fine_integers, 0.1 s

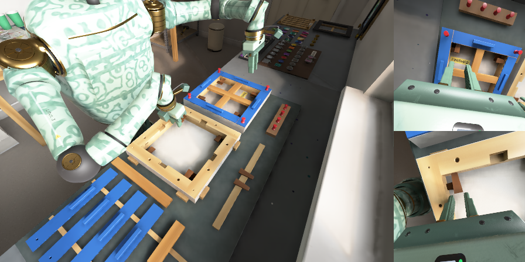R 378 7 48, 0 26 -96, 100 0 0, 23. L 523 368 163, 22 0 -98, -1 -100 0, 26. Base. Camera 720 -350 562, -36 54 -76, 82 57 1
37802,735,4761,-20822,-20783,-2842,2282,52309,36764,16325,-31224,88,-3423,2600,0,0,0

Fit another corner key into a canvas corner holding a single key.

37782,440,4715,-20836,-20769,-2822,2282,52316,36769,16319,-31220,87,-3421,2600,1,-4,3
